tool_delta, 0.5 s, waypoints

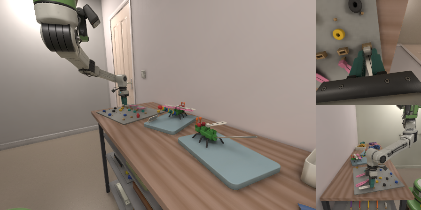R -306 284 1269, 3 100 4, -71 0 71, 19. Base. Camera 325, 0 23 97, 100 1 0

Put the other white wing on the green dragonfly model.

R500500500500500500492
